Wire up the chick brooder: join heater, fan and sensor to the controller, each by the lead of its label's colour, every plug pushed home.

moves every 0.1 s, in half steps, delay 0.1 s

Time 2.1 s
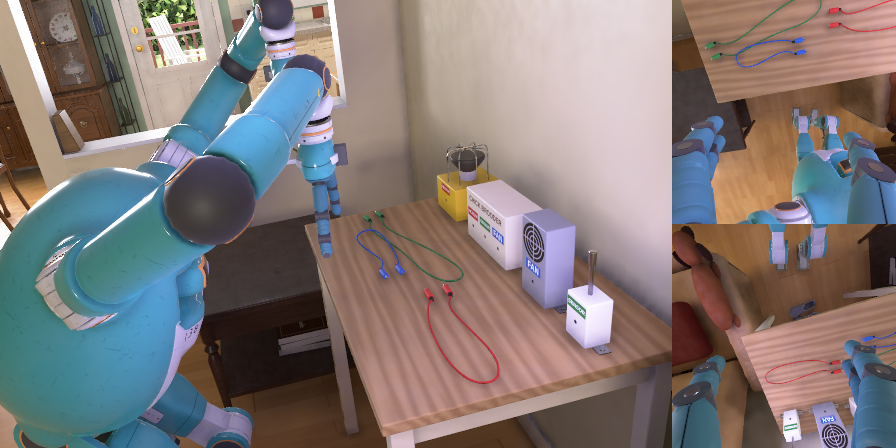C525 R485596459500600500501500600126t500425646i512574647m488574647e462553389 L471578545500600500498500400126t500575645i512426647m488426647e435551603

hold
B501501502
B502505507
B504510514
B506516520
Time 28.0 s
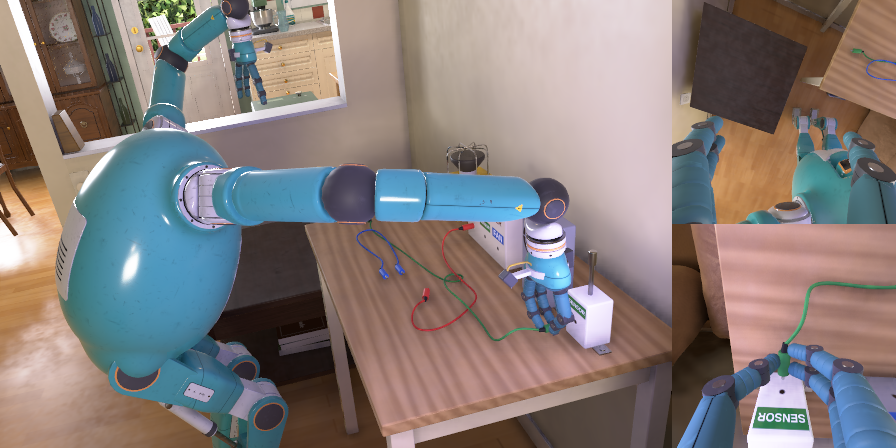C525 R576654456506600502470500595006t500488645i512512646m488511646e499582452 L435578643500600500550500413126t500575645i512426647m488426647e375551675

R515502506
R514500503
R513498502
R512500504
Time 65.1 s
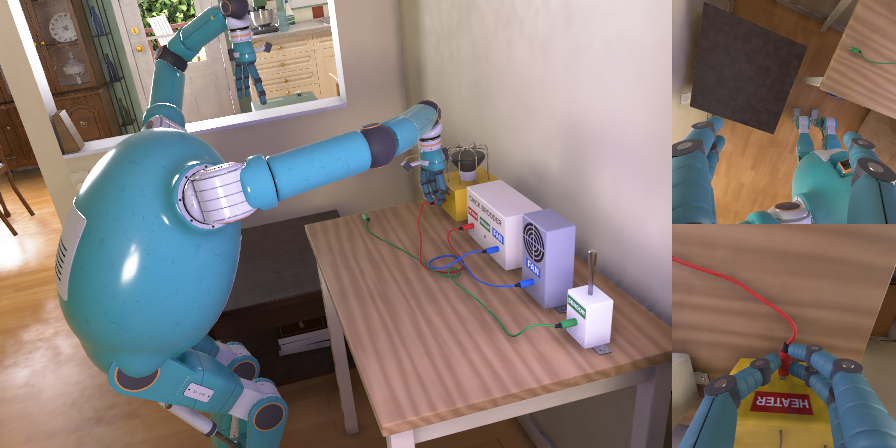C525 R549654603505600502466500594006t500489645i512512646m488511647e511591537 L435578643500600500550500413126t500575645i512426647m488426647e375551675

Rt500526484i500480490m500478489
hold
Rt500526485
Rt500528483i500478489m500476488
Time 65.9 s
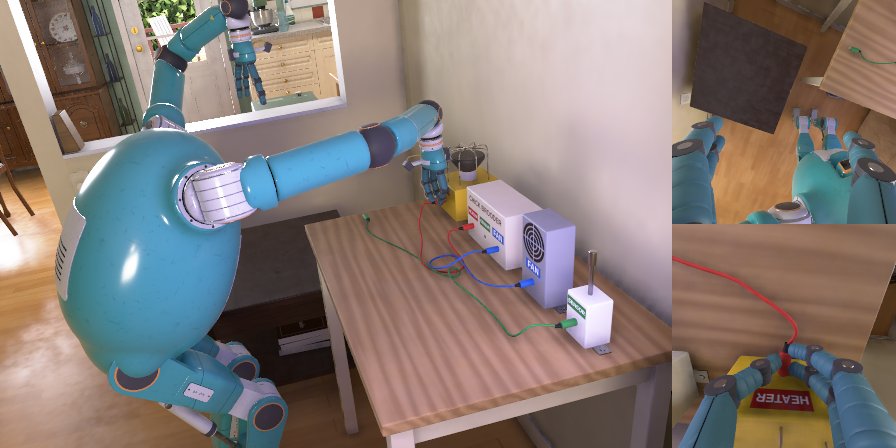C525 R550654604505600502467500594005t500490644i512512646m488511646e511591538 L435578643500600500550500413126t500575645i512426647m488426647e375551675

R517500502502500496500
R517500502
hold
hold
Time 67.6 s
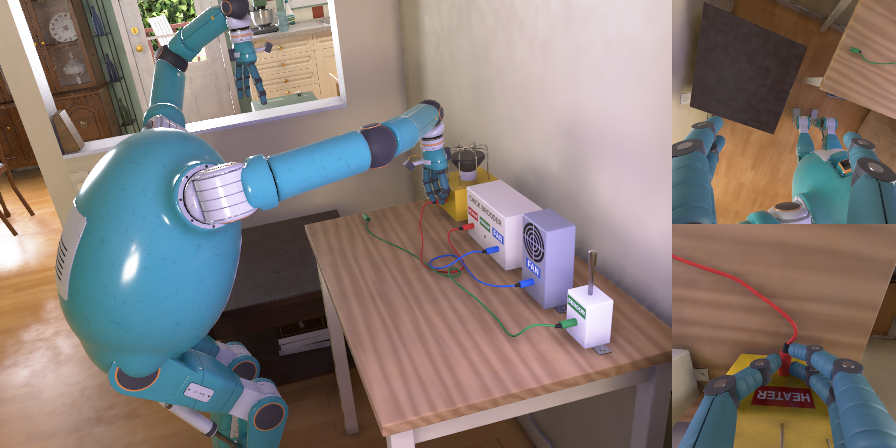C525 R551654604505600502466500594007t500489645i512513646m488512647e511591538 L435578643500600500550500413126t500575645i512426647m488426647e375551675

R494480499t500489501i500508500m500509500e501478494
R486460497500496500500t500495500i500504500m500505500e505468487
R462444492499484502500t500499500m500501500
R441442488498468504500
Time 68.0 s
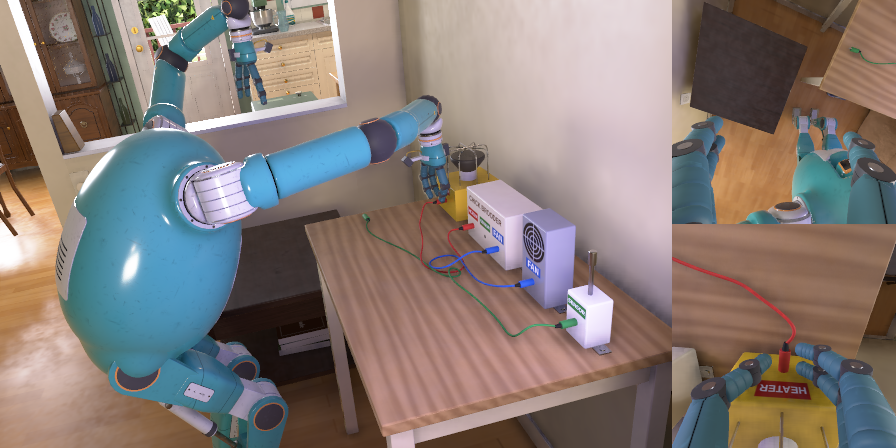C525 R549649603505600502465500594027t500477645i512521646m488521646e511588536 L435578643500600500550500413126t500575645i512426647m488426647e375551675

R437456492498456504500
R441482497497448505500
R449498503498444504500
R454506506498444504500e501496498
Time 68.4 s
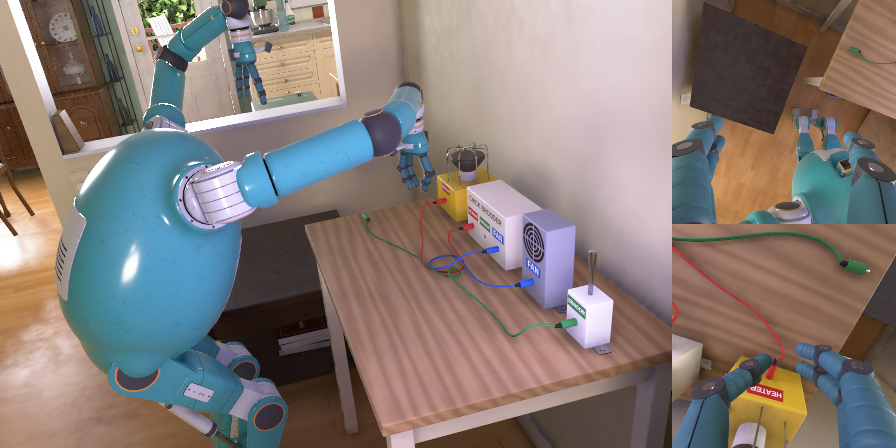C525 R534640602502600502434500575026t500478645i512521646m488521646e514582528 L435578643500600500550500413126t500575645i512426647m488426647e375551675

R456510507499444502500
R458512508499444502500
R457516509499446502500
R454516510497446501500
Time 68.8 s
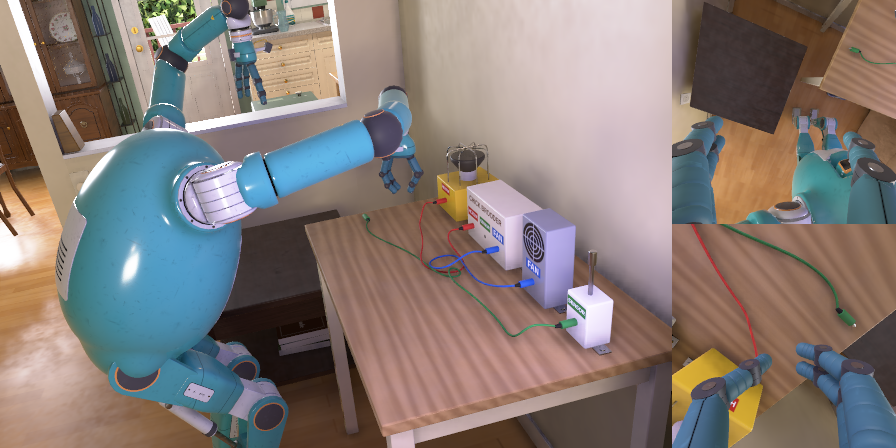C525 R525643603501600502409500541026t500478645i512521646m488521646e514583528 L435578643500600500550500413126t500575645i512426647m488426647e375551675

R450518510497444501500
R447522511499446502500e497504510
R441524510500452500500e497504510
R437524513500458500500
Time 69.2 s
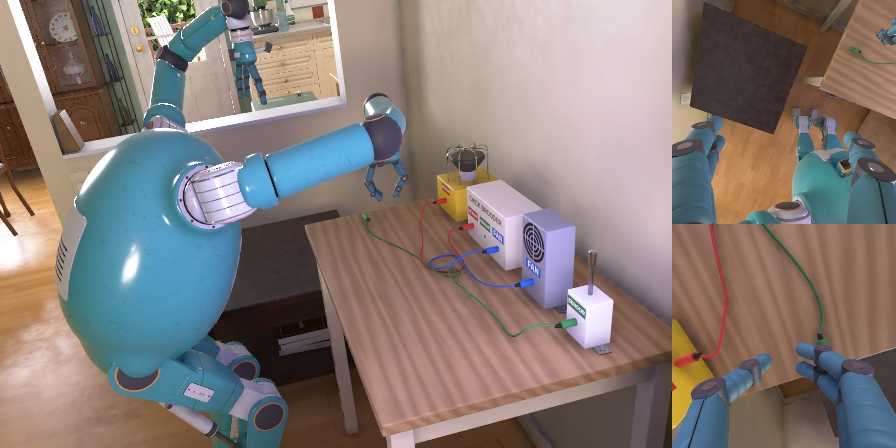C525 R513647605500600501400500501026t500478645i512521646m488521646e513585531 L435578643500600500550500413126t500575645i512426647m488426647e375551675

R442524513499468502500
R453520509500476500500
R473512504500486500500
hold
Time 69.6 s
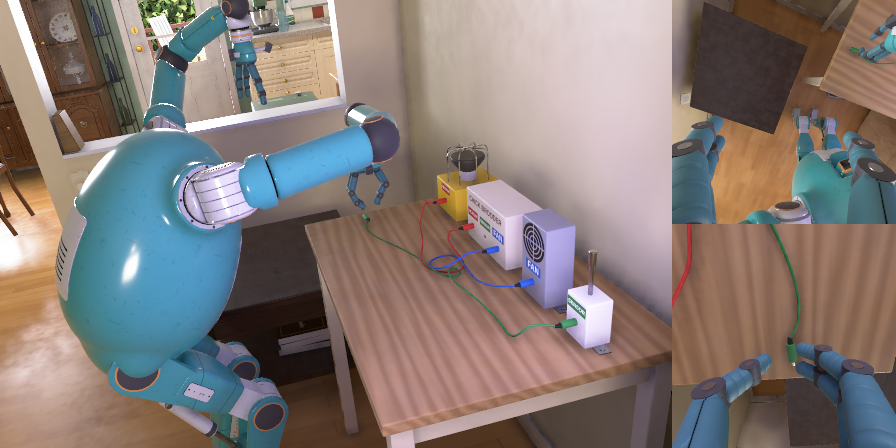C525 R502652607500600500403500478026t500478645i512521646m488521646e512587533 L435578643500600500550500413126t500575645i512426647m488426647e375551675

hold
R500500500
R500502500t500503500i500497500m500498500
R498512504500496500500t500507498i500495499m500495499
R496522507498490499500t500502500i500498500m500498500
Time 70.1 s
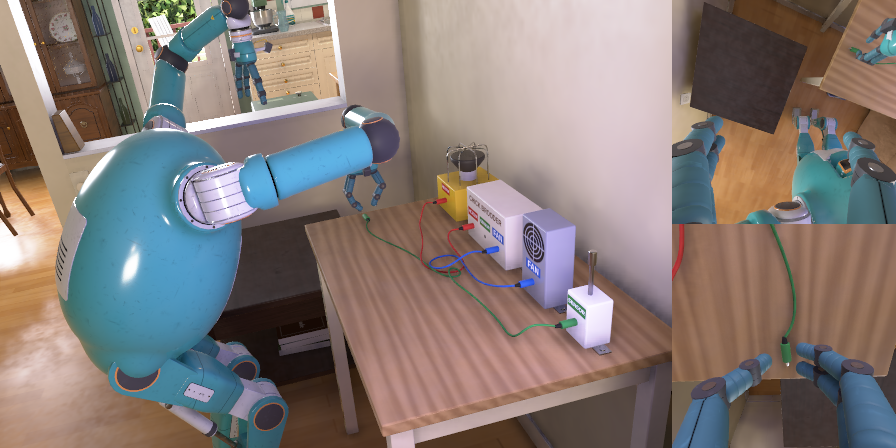C525 R502652607500600500403500477023t500479645i512520646m488520646e512588534 L435578643500600500550500413126t500575645i512426647m488426647e375551675

R496530507498490499500t500508497i500494498m500493498
R498532504500494500500t500498501i500500501m500501501
R499530502
R500522500m500503501
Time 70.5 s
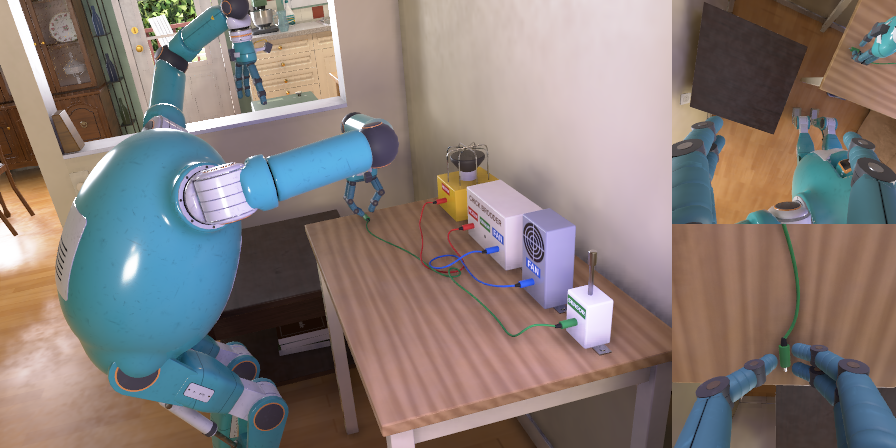C525 R501659609500600500404500471015t500484644i512516646m488516646e512592536 L435578643500600500550500413126t500575645i512426647m488426647e375551675

R500512500i500501500
hold
hold
hold
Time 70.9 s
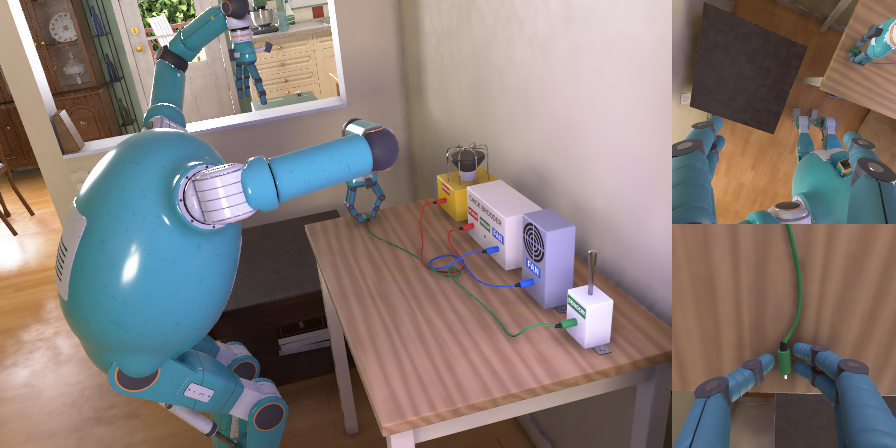C525 R501661609500600500404500471020t500481645i512518646m488518647e512593536 L435578643500600500550500413126t500575645i512426647m488426647e375551675

R502506501t500505500i500495500m500495500
R502512501501498498500
R500512500m500495500
Rt500505500i500495500m500495500
Rt500505500
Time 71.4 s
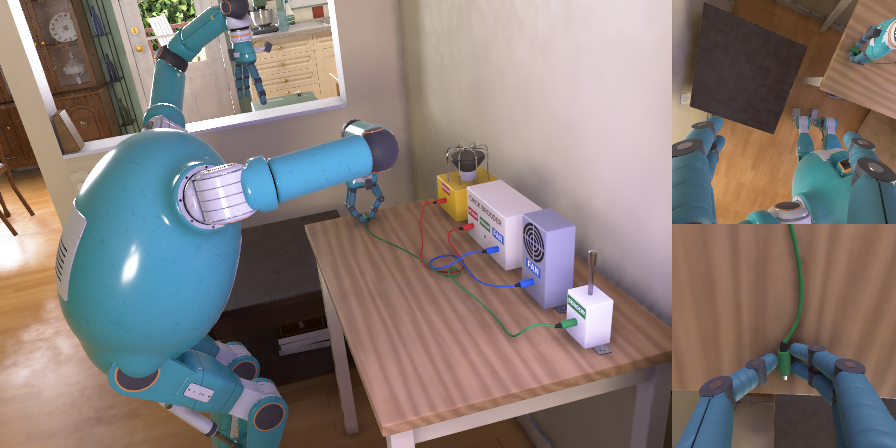C525 R501662609500600500405501470012t500485645i512514646m488514646e512593536 L435578643500600500550500413126t500575645i512426647m488426647e375551675

Rt500499500i500498500m500495500
Rt500505497i500496498m500496498
Rt500516492i500488495m500488495
Rt500526486i500481491m500482491
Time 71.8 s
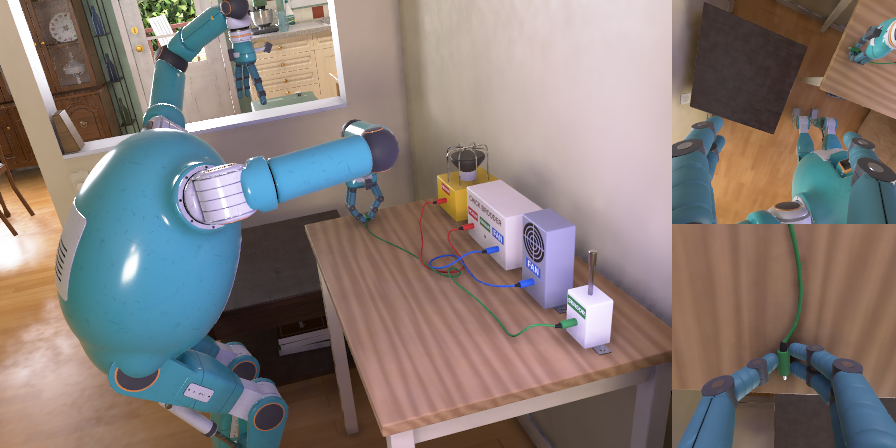C525 R501662609500600500405501470010t500485646i512513647m488513647e512593536 L435578643500600500550500413126t500575645i512426647m488426647e375551675

Rt500527485i500480491m500480491
R501506498
R503496499t500525486i500479490
R503484499
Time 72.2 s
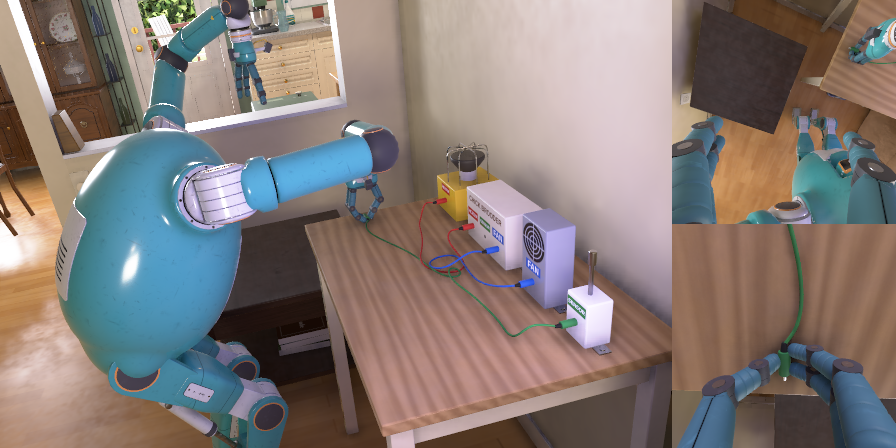C525 R501662609500600500405501470007t500488644i512512646m488512646e512593536 L435578643500600500550500413126t500575645i512426647m488426647e375551675

R500468500t500522488i500481492m500482492e499476502
R498462499t500517492i500485494m500487494
R500474500
hold
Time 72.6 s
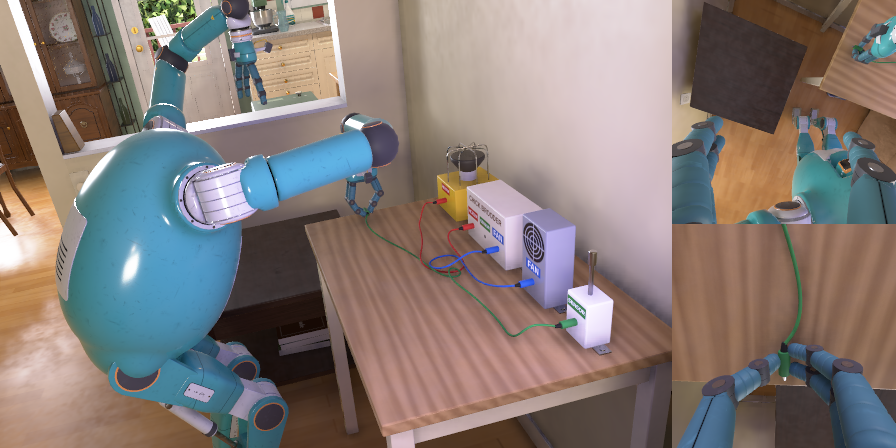C525 R501656609501600500404501470007t500488644i512512646m488512646e512589535 L435578643500600500550500413126t500575645i512426647m488426647e375551675

hold
hold
R507492486500510500500
R520482470500520500500
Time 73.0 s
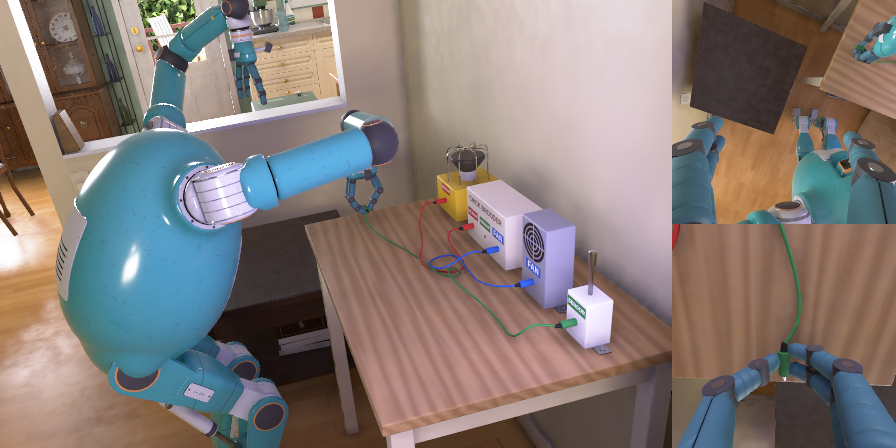C525 R501655608501600500404501471007t500488645i512512646m488512646e512588534 L435578643500600500550500413126t500575645i512426647m488426647e375551675

R533472449500530500500
R543468434500540500500
R551472423502546501500e519478415
R554482416502550501500e515482409
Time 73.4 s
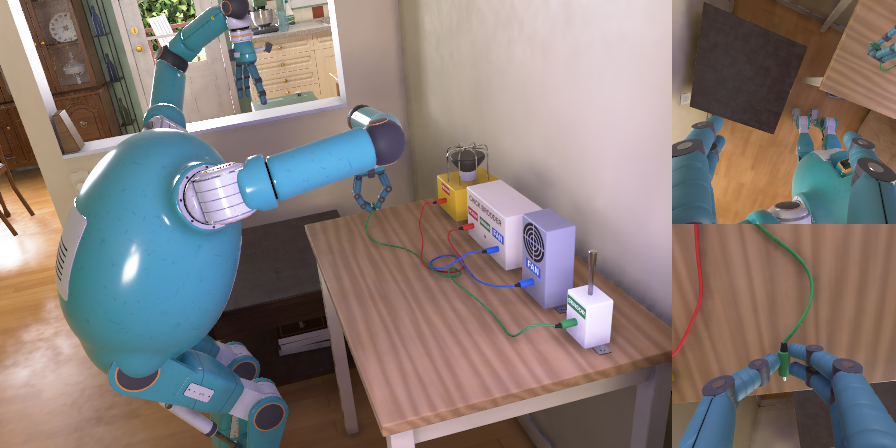C525 R508650598501600500400501492007t500488645i512512646m488512646e515586524 L435578643500600500550500413126t500575645i512426647m488426647e375551675

R556494412500552500500e510486415
R554502411499552502500
R555504414500552500500
R555506414500554500500
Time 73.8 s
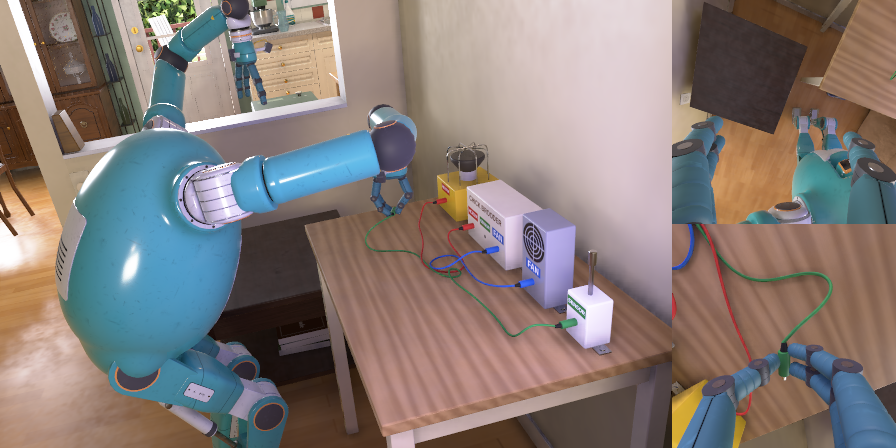C525 R521648577500600501407500536007t500488645i512512646m488512646e517583500 L435578643500600500550500413126t500575645i512426647m488426647e375551675

R555506414500552500500
R555506414500552500500e486494426
R555504414501552498500e484488431
R557506415499552497500
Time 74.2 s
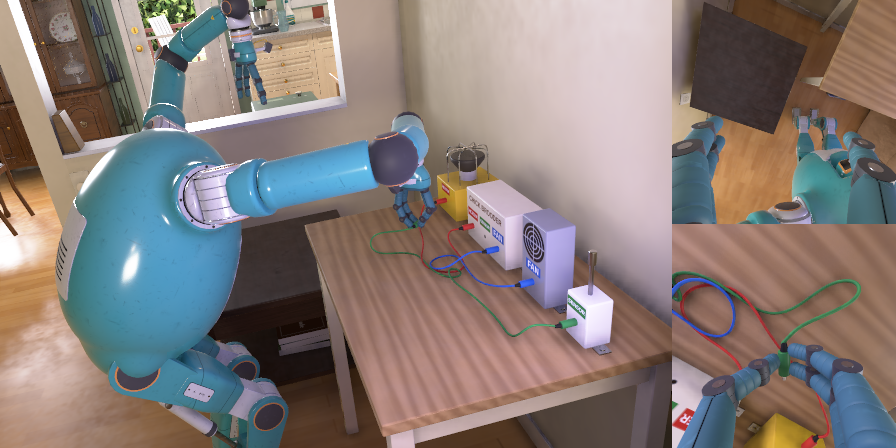C525 R534649558501600501428500570007t500488645i512512646m488512646e515582484 L435578643500600500550500413126t500575645i512426647m488426647e375551675

R558508426498550499500
R559510442500546500500
R557512468501538498500
R555514490499532497500
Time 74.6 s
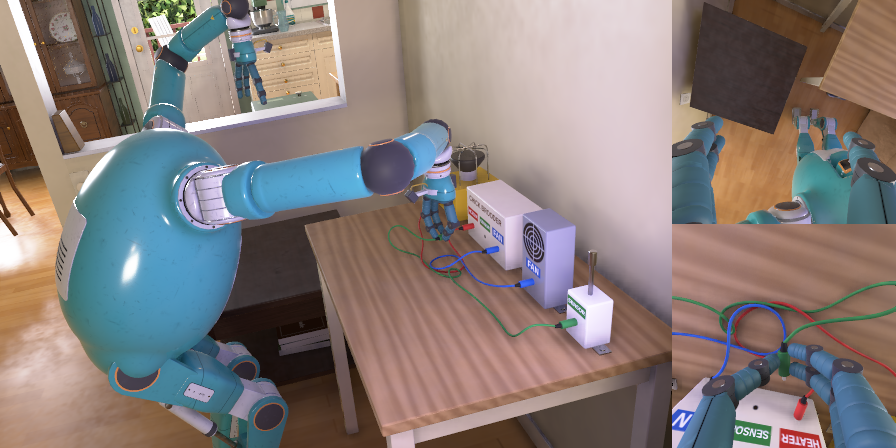C525 R545651545502600501455500589007t500488645i512512646m488512646e513582477 L435578643500600500550500413126t500575645i512426647m488426647e375551675

R548514502498524499500
R536512505500516500500
R519506503500508500500
hold
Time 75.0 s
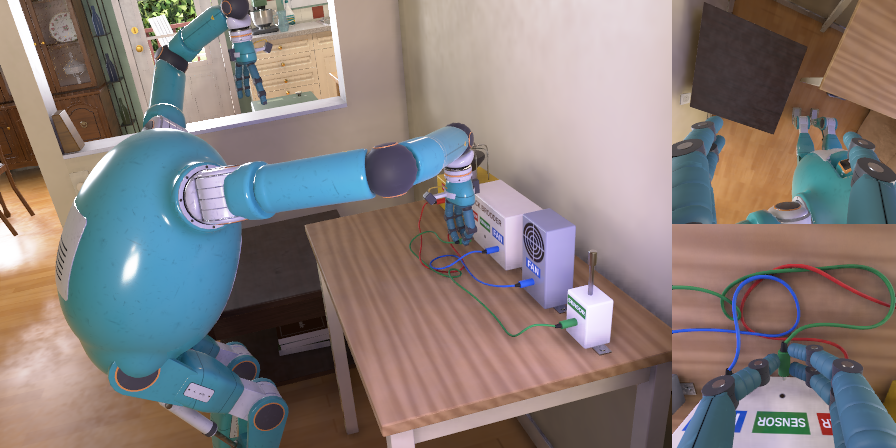C525 R555654544502600500473500596007t500488645i512512646m488512646e515585481 L435578643500600500550500413126t500575645i512426647m488426647e375551675

R499500502501500498500
R499500502
hold
hold
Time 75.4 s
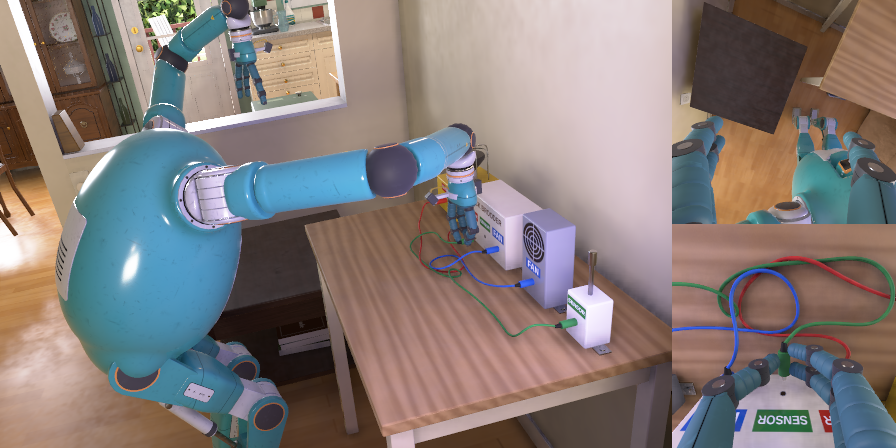C525 R556654544502600501474500597007t500488645i512512646m488512646e515585481 L435578643500600500550500413126t500575645i512426647m488426647e375551675

R506498501
R513498502
R514500503499500502500
R513500502
R513500502
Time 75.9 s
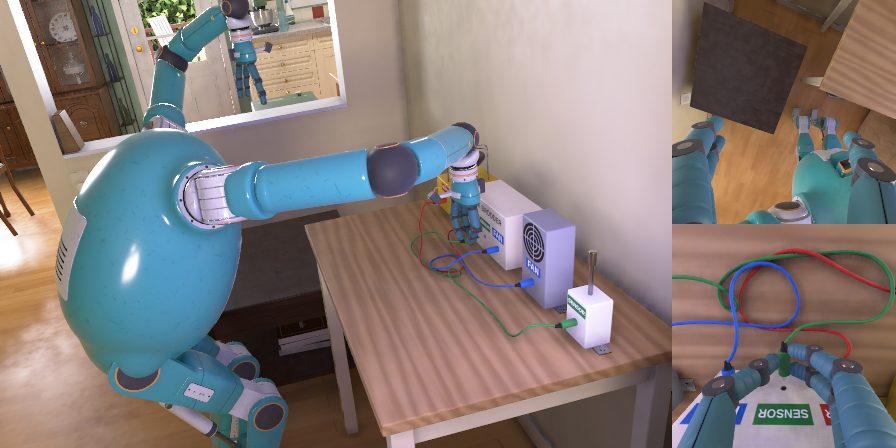C525 R558654545502600500474500597007t500488645i512512646m488512646e515586484 L435578643500600500550500413126t500575645i512426647m488426647e375551675

R513500502
R513500502
R511500501e501494507
R510500503
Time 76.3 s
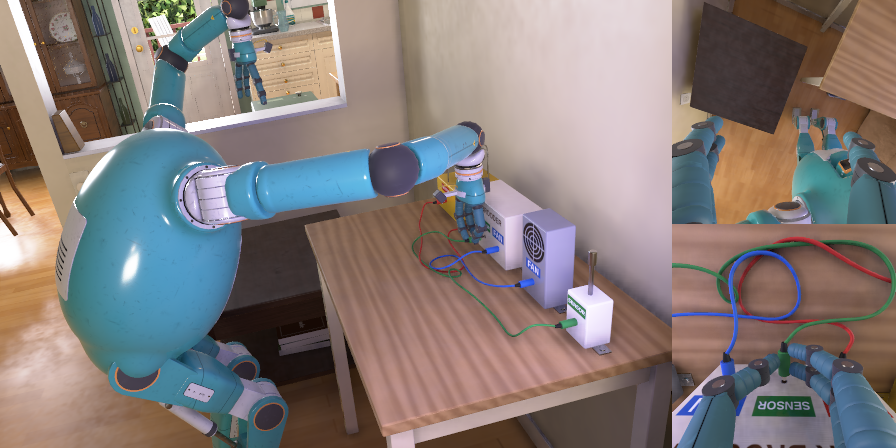C525 R561654545502600500474500597007t500488645i512512646m488512646e516586485 L435578643500600500550500413126t500575645i512426647m488426647e375551675

R510500503501500498500
R511500501t500518491i500483492m500486494
R511500501t500521489i500481491m500484492
R508500502501500498500t500523487i500479490m500481491
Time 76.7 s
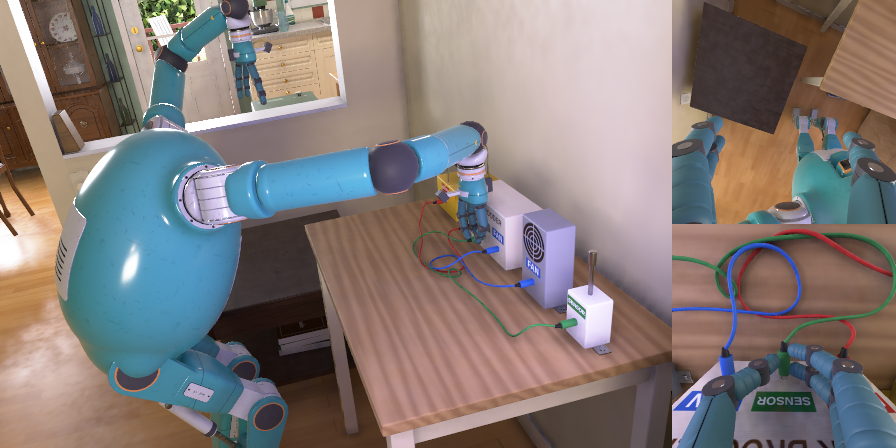C525 R562654545502600500474500596007t500488645i512512646m488512646e516586487 L435578643500600500550500413126t500575645i512426647m488426647e375551675

Rt500525487
R508498502i500479489
Rm500481491
Rt500526485i500477488m500479490
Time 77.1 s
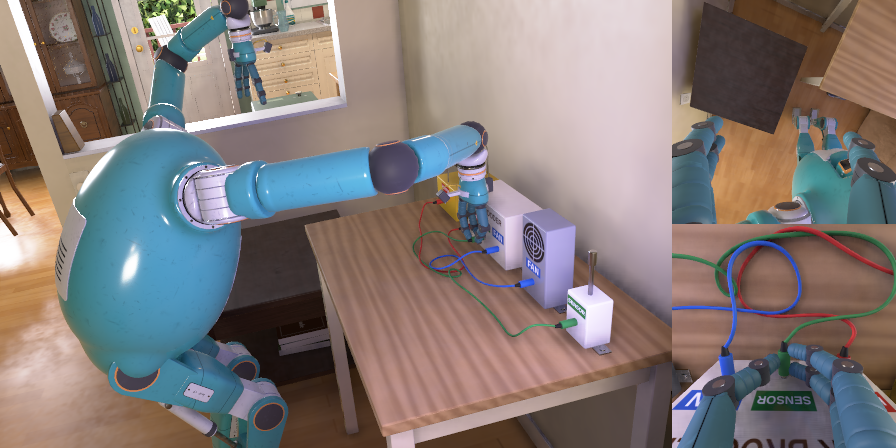C525 R562654545502600500474500596007t500488644i512512646m488512646e516586487 L435578643500600500550500413126t500575645i512426647m488426647e375551675

R510498503t500528483i500475487m500478489
R513498502m500477489
R516500504
R518500505502500496500
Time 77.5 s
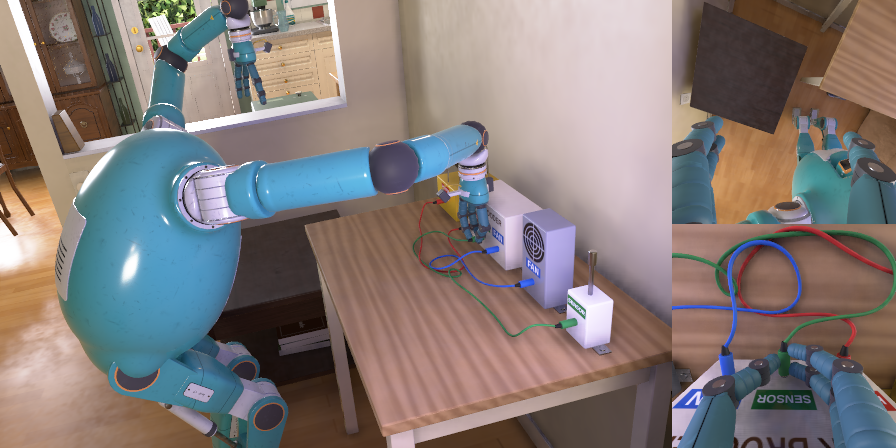C525 R563654545502600500474500596006t500488644i512512646m488512646e516586487 L435578643500600500550500413126t500575645i512426647m488426647e375551675

R519498503
R516500504
hold
Rt500529482i500476488
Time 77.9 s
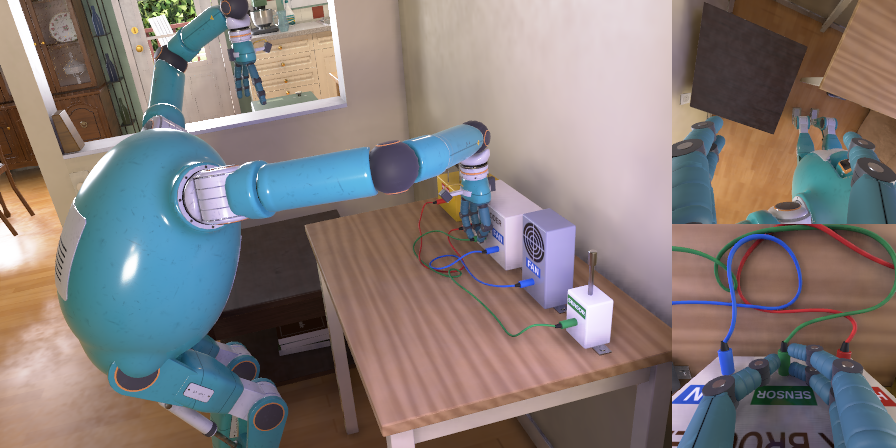C525 R564654545502600501473500596006t500488644i512512646m488511646e516586488 L435578643500600500550500413126t500575645i512426647m488426647e375551675

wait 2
R511500501
R506500501
R502500501500502500500
R498500499
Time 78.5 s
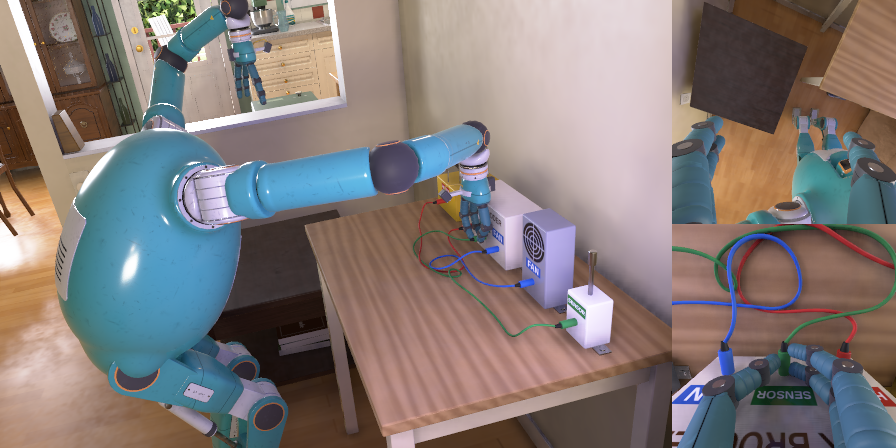C525 R564654545502600501473500596006t500488644i512512646m488511646e516586487 L435578643500600500550500413126t500575645i512426647m488426647e375551675

hold
Rt500527484i500478489m500479489
Rt500521488i500482492m500483492
R500500500499500502500t500520490i500483493m500484493
hold
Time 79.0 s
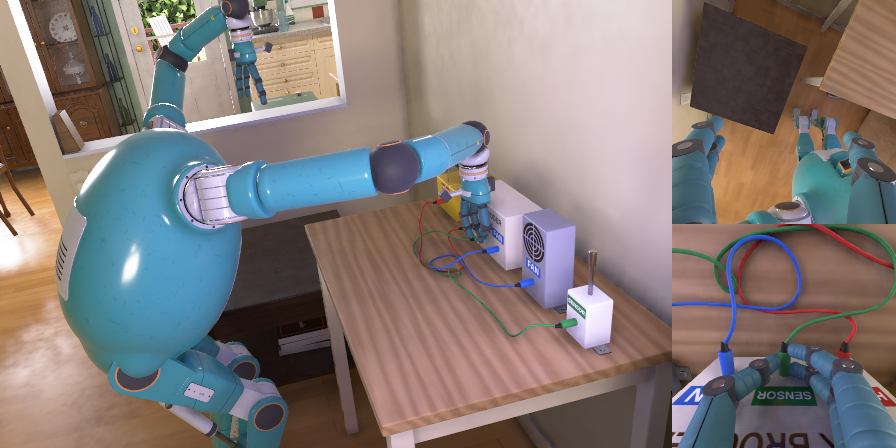C525 R563654545502600501474500597006t500488644i512512646m488512646e516586487 L435578643500600500550500413126t500575645i512426647m488426647e375551675

Rt500521489
R498500499
hold
Rt500511496i500491497m500491497
R500500500t500499500i500499500m500499500
Rt500498500i500501500m500501500
Rt500498500i500503500m500503500
R498490499t500497500i500504500m500504500
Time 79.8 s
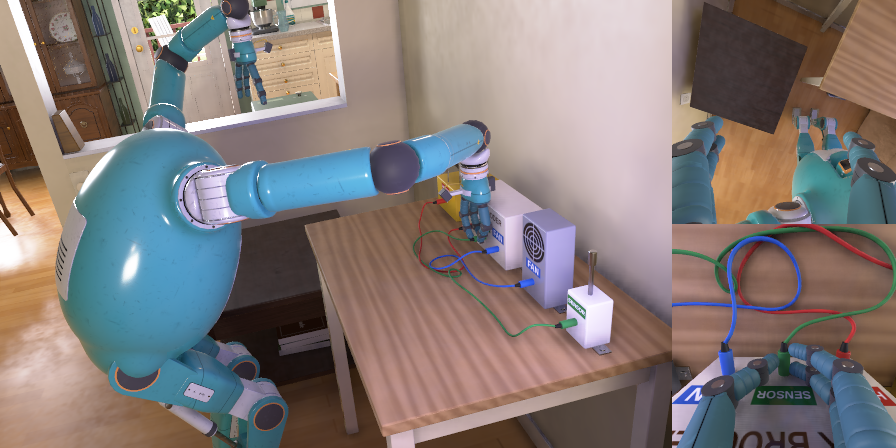C525 R563654545501600500474500597010t500486645i512513647m488513647e516586487 L435578643500600500550500413126t500575645i512426647m488426647e375551675

R492472498t500492500i500508500m500509500
R481450497t500483500i500516500m500517500
R467434494t500482500i500517500m500518500
R451426491
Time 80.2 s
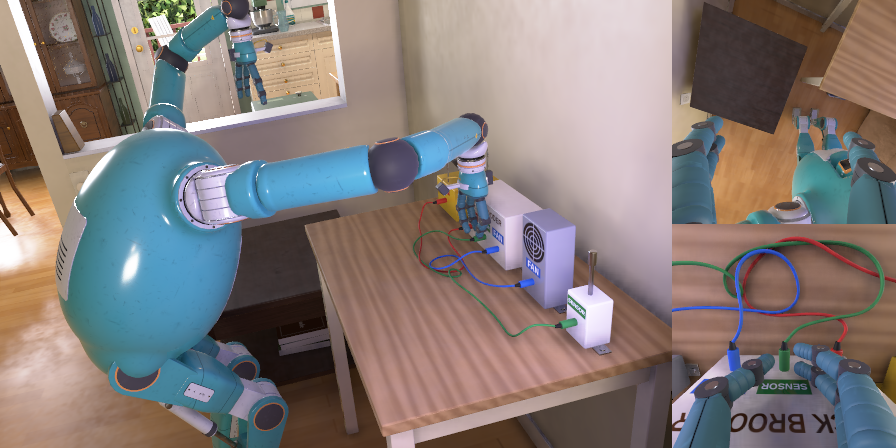C525 R560646545502600500474500597032t500475645i512524647m488524647e515582484 L435578643500600500550500413126t500575645i512426647m488426647e375551675

R437424488t500493500e479458458
R425432484i500503500
R417442482501500503500
R419454483500500504500
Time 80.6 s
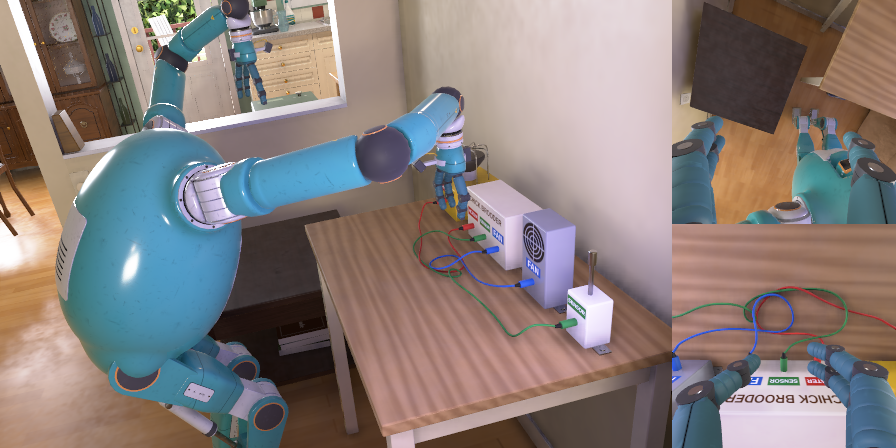C525 R548632542502600500474500596051t500465645i512534647m488534647e511575476 L435578643500600500550500413126t500575645i512426647m488426647e375551675

R426462487
R437470488
R447476489
R465484493
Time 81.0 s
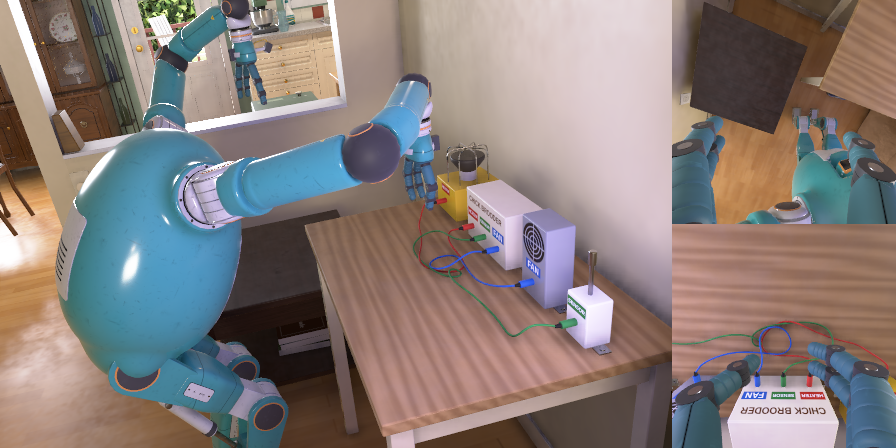C525 R530623538501600500474500596052t500465645i512534647m488534647e506572467 L435578643500600500550500413126t500575645i512426647m488426647e375551675

R486494497
hold
R500502500499500502500
hold
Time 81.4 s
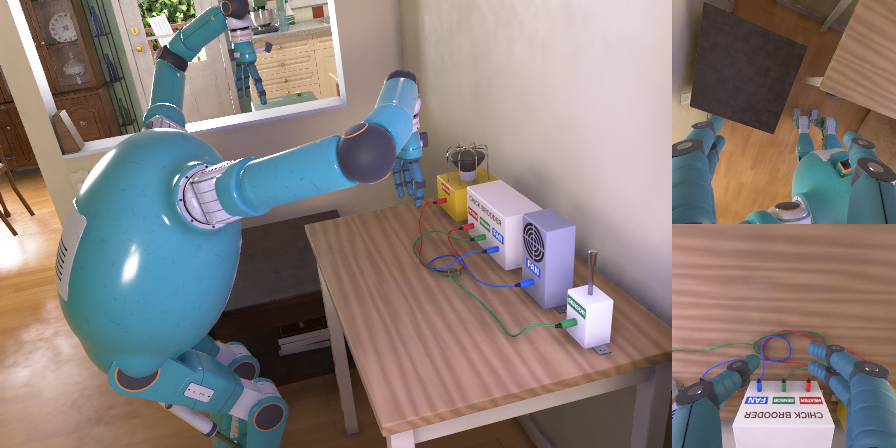C525 R527621537501600500474500596052t500465645i512534647m488534647e505571466 L435578643500600500550500413126t500575645i512426647m488426647e375551675

hold
hold
R502500501
hold
hold
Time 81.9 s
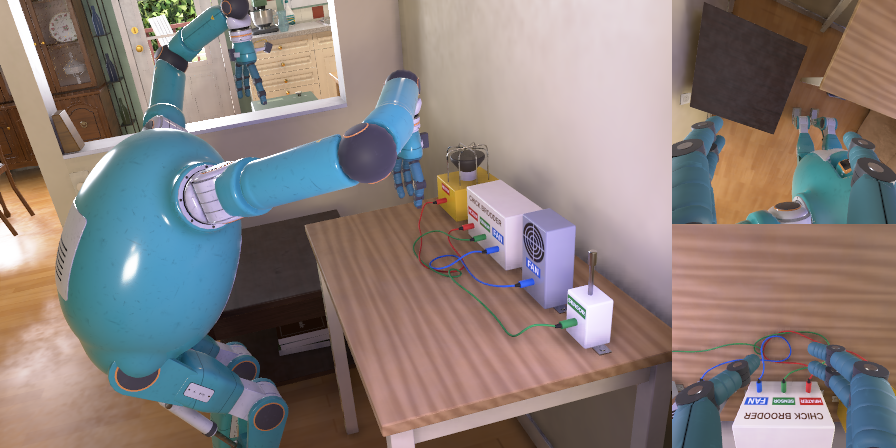C525 R527621538500600500474500596052t500465645i512534647m488534647e506571467 L435578643500600500550500413126t500575645i512426647m488426647e375551675

hold
hold
hold
hold
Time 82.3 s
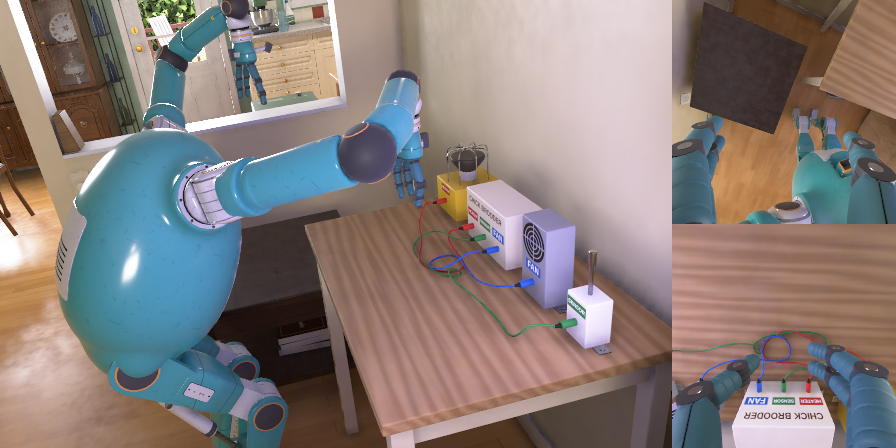C525 R527621538500600500474500596052t500465645i512534647m488534647e506571467 L435578643500600500550500413126t500575645i512426647m488426647e375551675

hold
hold
hold
hold
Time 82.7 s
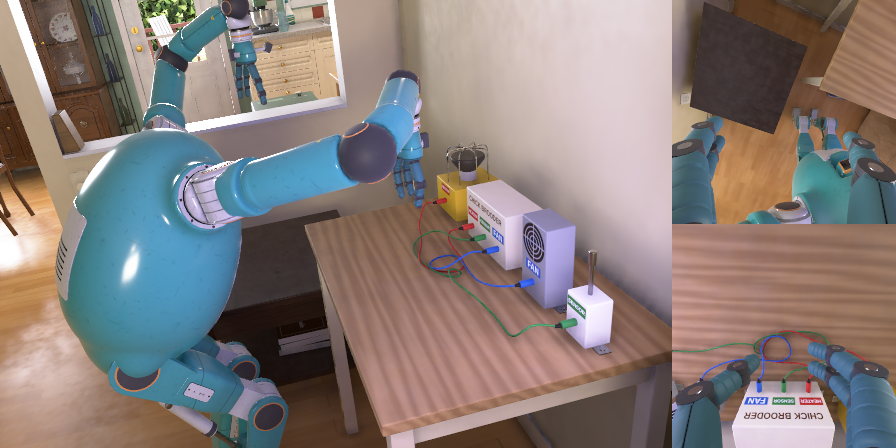C525 R527621538500600500474500596052t500465645i512534647m488534647e506571467 L435578643500600500550500413126t500575645i512426647m488426647e375551675

done
